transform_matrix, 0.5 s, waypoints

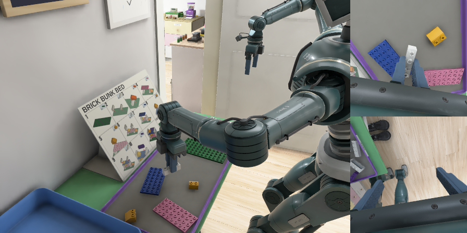R 380 -276 229, 0 0 -100, 0 -100 0, 110. L 433 388 78, 0 0 -100, -88 47 0, 14. Base. Camera 54 998 675, 45 -75 -49, -86 -51 -1
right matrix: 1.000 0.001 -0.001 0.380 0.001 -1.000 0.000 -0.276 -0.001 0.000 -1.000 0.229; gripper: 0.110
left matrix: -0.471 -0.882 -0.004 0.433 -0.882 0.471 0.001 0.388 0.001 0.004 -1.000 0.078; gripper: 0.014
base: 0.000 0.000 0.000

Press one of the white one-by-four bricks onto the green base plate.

right matrix: 1.000 0.001 0.000 0.380 0.001 -1.000 0.000 -0.276 0.000 0.000 -1.000 0.229
left matrix: -0.010 -1.000 -0.007 0.365 -1.000 0.010 -0.005 0.212 0.005 0.007 -1.000 0.069; gripper: 0.008
